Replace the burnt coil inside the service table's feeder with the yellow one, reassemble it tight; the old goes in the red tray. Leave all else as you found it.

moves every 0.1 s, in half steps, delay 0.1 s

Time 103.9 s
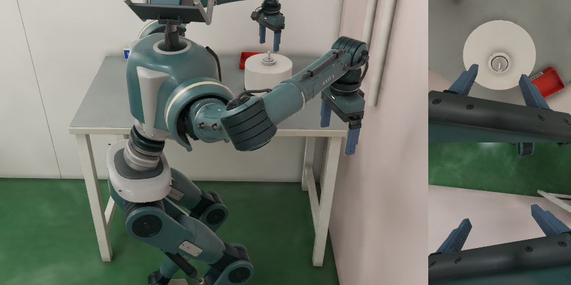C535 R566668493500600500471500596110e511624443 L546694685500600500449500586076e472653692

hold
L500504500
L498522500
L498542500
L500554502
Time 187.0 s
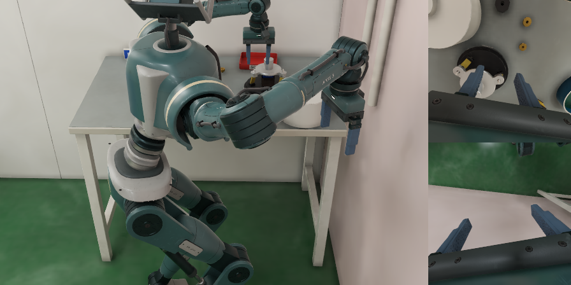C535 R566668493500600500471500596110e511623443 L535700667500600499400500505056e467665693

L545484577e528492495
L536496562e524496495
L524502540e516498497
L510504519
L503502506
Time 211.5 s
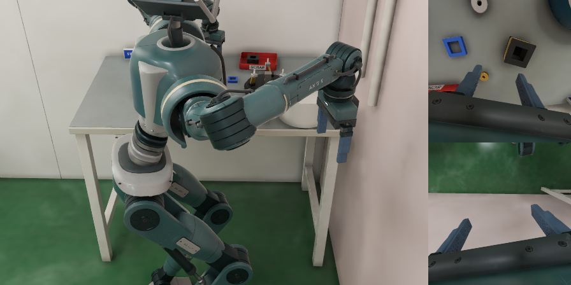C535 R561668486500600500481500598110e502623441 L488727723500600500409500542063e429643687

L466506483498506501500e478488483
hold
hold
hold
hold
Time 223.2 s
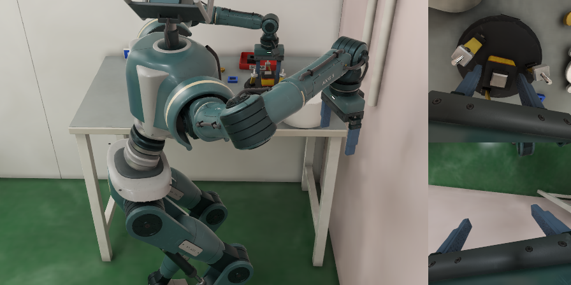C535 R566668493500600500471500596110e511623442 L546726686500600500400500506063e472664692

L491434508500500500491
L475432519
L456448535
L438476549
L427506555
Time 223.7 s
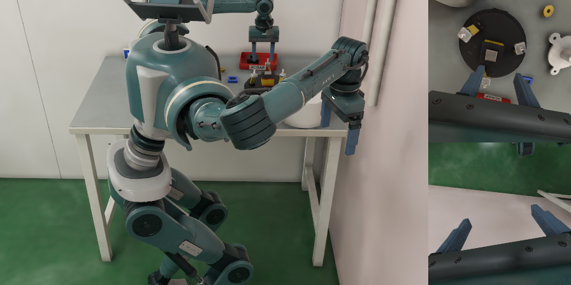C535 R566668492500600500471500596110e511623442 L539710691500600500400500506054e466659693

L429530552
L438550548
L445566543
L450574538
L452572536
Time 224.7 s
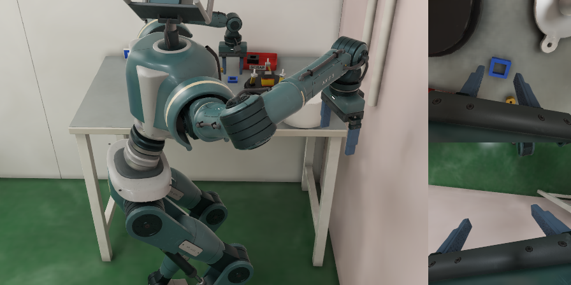C535 R566668493500600500471500596110e511623442 L513735711500600500400500506054e442663693

hold
hold
L502516500
L502530502
L502534502
L500528500
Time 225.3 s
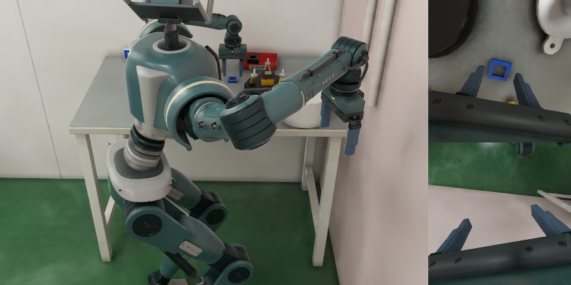C535 R566668493500600500471500596110e511623442 L513738711500600500400500506054e443663693

L500518498
L500506500
hold
L500500500500500500476
L500500500
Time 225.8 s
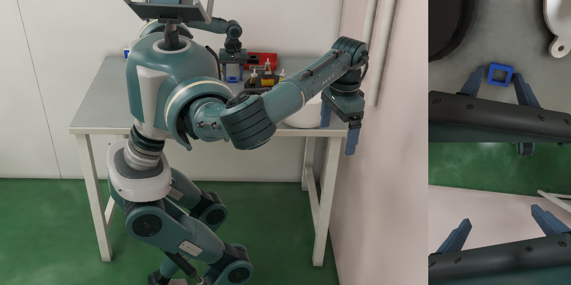C535 R566668493500600500471500596110e511623442 L513742711500600500400500506054e444664693

hold
hold
hold
hold
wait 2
L502474500
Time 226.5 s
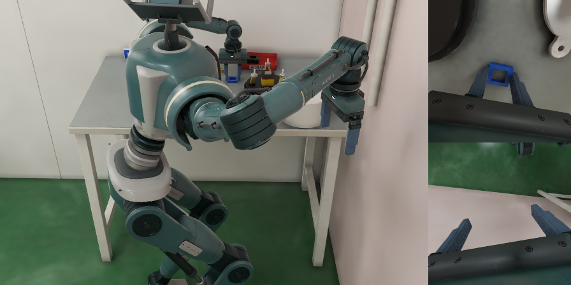C535 R566668493500600500471500596110e511623442 L513742711500600500400500506038e444664693

L506450497
L521438484
L541432468
L555428459
Re500498500 L560428454e548486505
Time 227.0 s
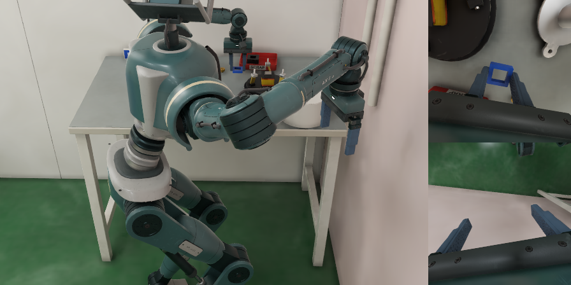C535 R566668493500600500471500596110e511623442 L519727706500600500400500506038e445663693

L568434448
L571448446
L578474438
L580496438
L560518452
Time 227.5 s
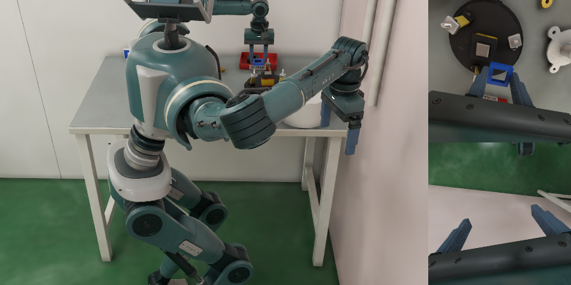C535 R566668493500600500471500596110e511623442 L539714691500600500400500506038e462660694

L535530471
L516522487
hold
hold
hold
L500502502
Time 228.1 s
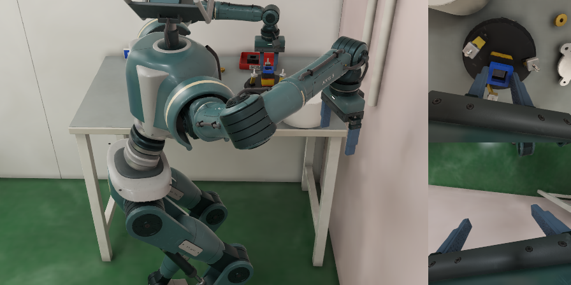C535 R566668493500600500471500596110e511623442 L546718685500600500400500506038e471661692

L500506502
L500510500
L500510500
L500510500
L500512500
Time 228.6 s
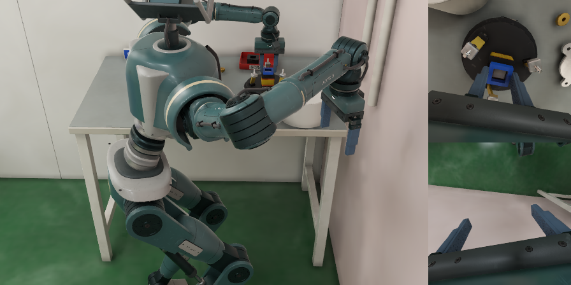C535 R566668493500600500471500596110e511623442 L546720685500600500400500506038e471662692

L500512500
L500510500
L500510500
L500510500
L500512500
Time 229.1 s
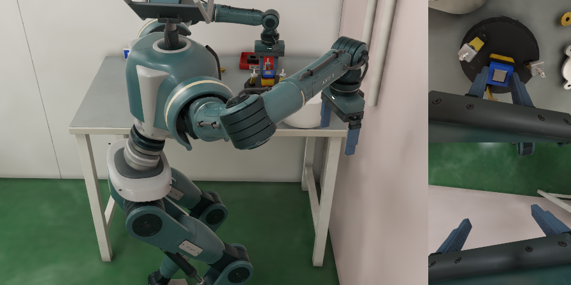C535 R566668492500600500471500596110e511623442 L546723685500600500400500506038e472662692

L498518500
L498520500
hold
hold
L498524500
L498528500
L498530500
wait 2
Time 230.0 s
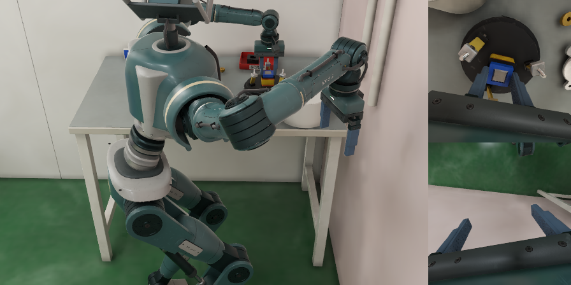C535 R565668492500600500471500596110e511623442 L546723685501600500400501506039e472663692

L498520500
L498510502
L498502502
L498494502e500490502
hold
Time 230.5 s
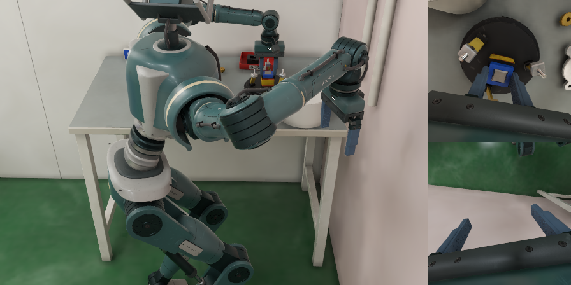C535 R566668492500600500471500596110e511623442 L546723685500600500400500506038e471663692

hold
hold
hold
L500500500500500500500
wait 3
L498500500500500500515
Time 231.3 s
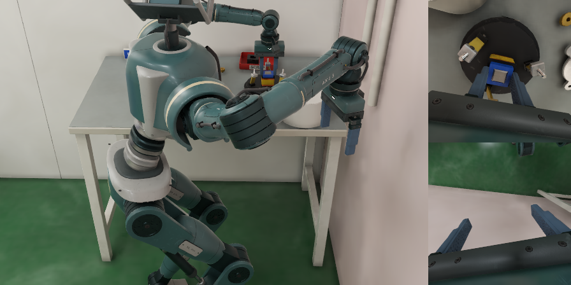C535 R566668493500600500471500596110e511623443 L546723685500600500400500506038e471662692

hold
L500500500
hold
L500498500
L500480500
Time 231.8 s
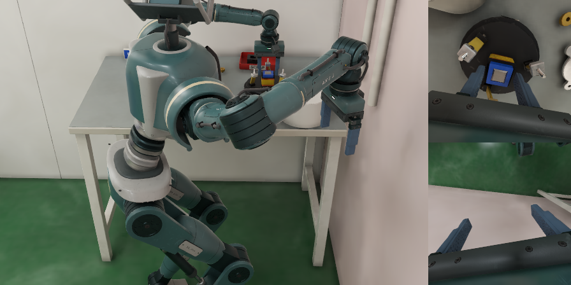C535 R566668493500600500471500596110e511623443 L546723685500600500400500506053e471662692

L500454500
L488442500
L471442497500500502503
L442460495
L413482492500500500500
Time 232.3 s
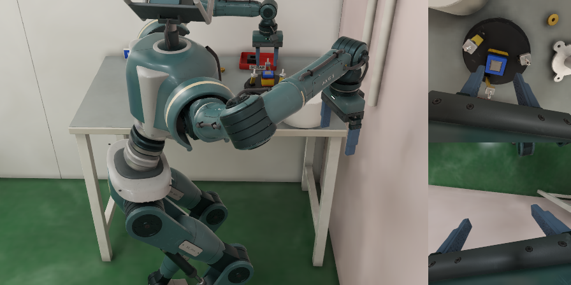C535 R566668493500600500471500596110e511623443 L543712685500600500400500506056e468659693

L398498491
L396504489
L398510489
L398516489
L402524488
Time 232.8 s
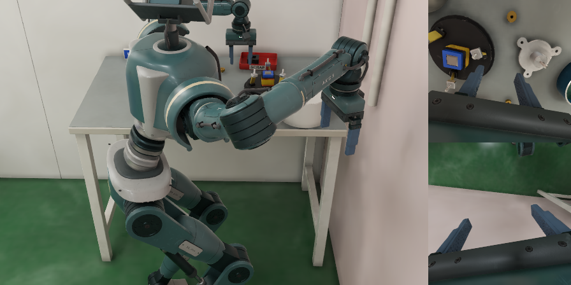C535 R566668493500600500471500596110e511623443 L517710683501600501400500506056e442661693

Re500500500 L404528490e404512467
L423526492
L446518494
L469510496
L489504498
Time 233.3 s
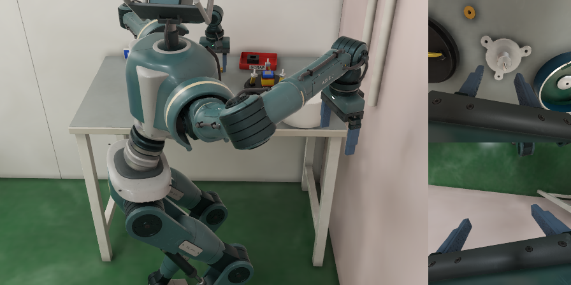C535 R566668493500600500471500596110e511623443 L494717680500600500400500506056e419663685

hold
hold
L500522500
L500546500
L500562500
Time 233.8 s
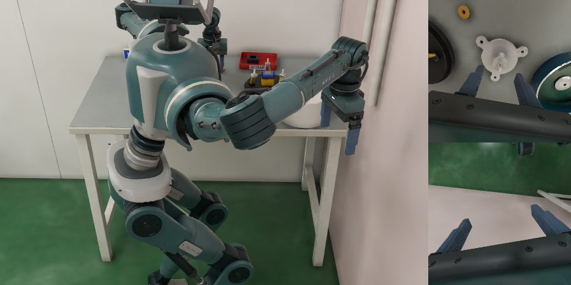C535 R566668492500600500471500596110e511623443 L493719680500600500400500506056e418663684

L500566500
L500556500
L500542500
L500522500
hold
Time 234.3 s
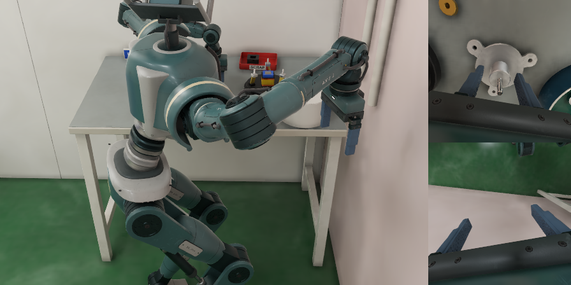C535 R566668493500600500471500596110e511623443 L493735680500600500400500506056e420661685

hold
L500500500500500500469
hold
hold
hold
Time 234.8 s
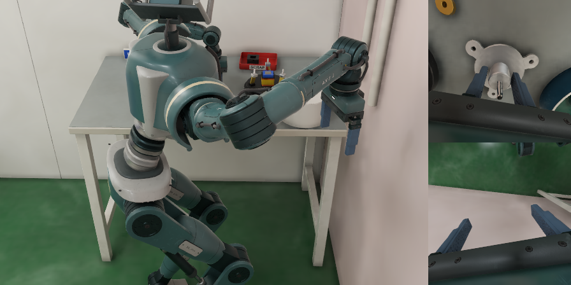C535 R566668493500600500471500596110e511623443 L493736680500600500400500506039e420661685

hold
hold
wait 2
L500476500
L504450501e489508494
L516432501
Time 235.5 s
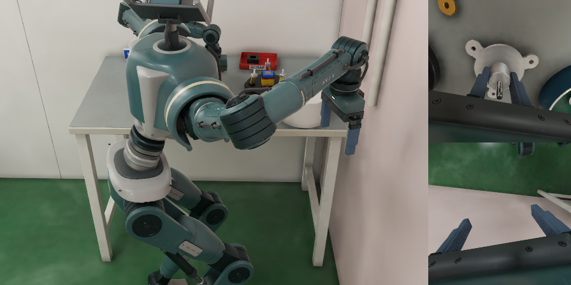C535 R566668493500600500471500596110e511623443 L493732680500600500400500506035e420661685

L529422503
L542416506
L554412508
L564416506
L573424506
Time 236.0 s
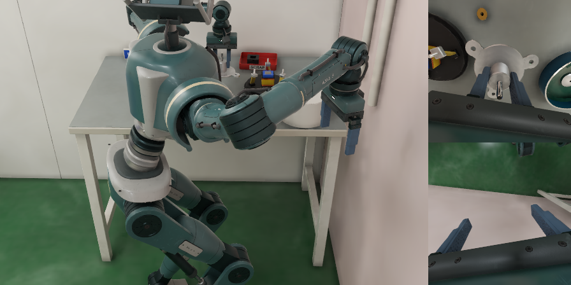C535 R566668493500600500471500596110e511624443 L504710681500600500400500506035e427662689

L587444510
L598466512
L604484513e603482509
L606494510e598478502
L606500510
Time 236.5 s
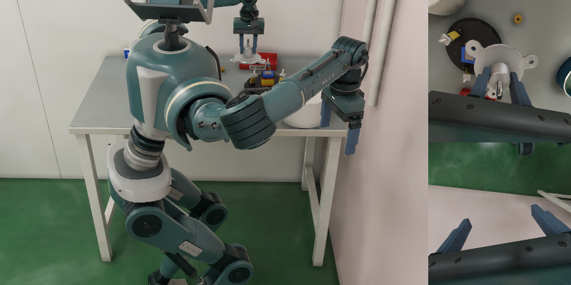C535 R566668493500600500471500596110e511623443 L529700684499600500400499506035e453658694

L598508512
L563526508
L523538504
L502528502
hold
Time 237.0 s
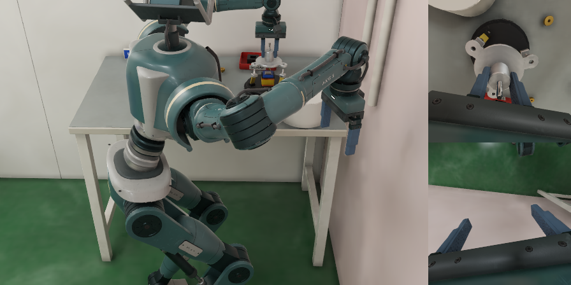C535 R566668493500600500471500596110e511624443 L546706686500600500400500506035e472657692

hold
L498496500500498500500
hold
L500498500
hold
L500502498
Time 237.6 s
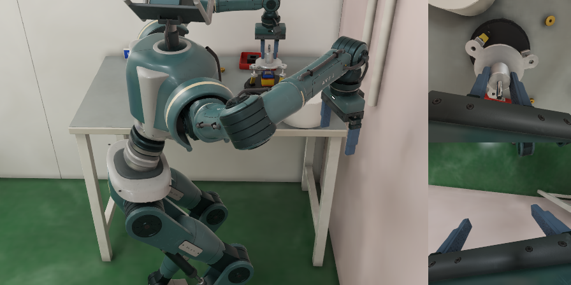C535 R566668493500600500471500596110e511624443 L546706686500600500400500505035e472658692

L500506498
L500508500
L500508500
L500508500
L500508500
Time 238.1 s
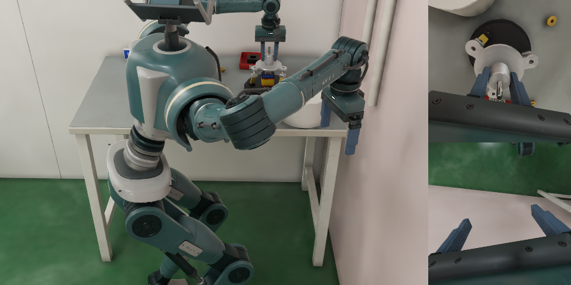C535 R566668493500600500471500596110e511624443 L546708686500600500400500505035e472658692

L500508500
L500508500
L500508500
L500508500
L500508500
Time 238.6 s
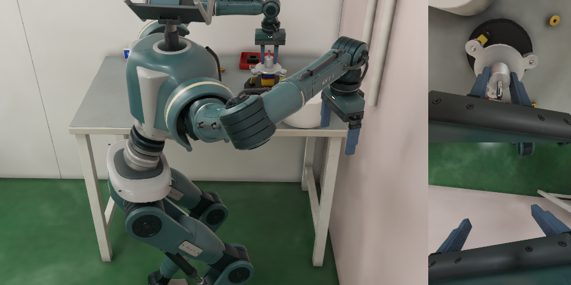C535 R566668493500600500471500596110e511624443 L546712686500600500400500505035e471659692

L500508500
hold
hold
hold
L500498500500500500500
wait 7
L500500500500500500514
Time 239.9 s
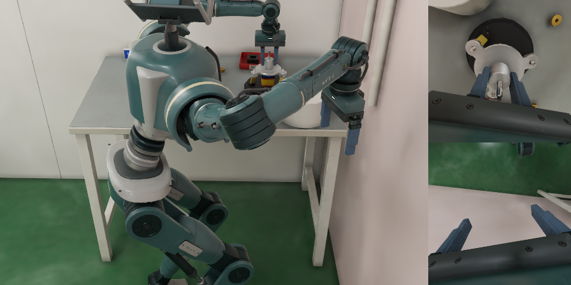C535 R566668493500600500471500596110e511624443 L546713686500600500400500505035e471660692

hold
hold
hold
L500496500
L500482500
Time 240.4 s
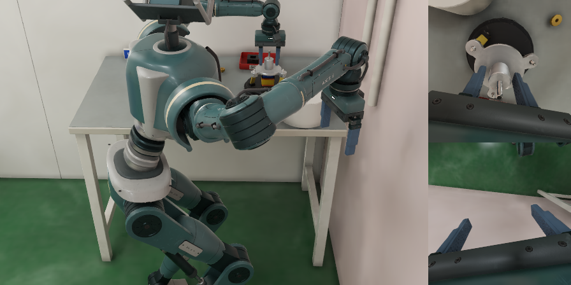C535 R566668493500600500471500596110e511624443 L546713686500600500400500505049e471660692

L500464500
L500442500
L497430494500500500489
L487432474500498500500
L473450452500496500500
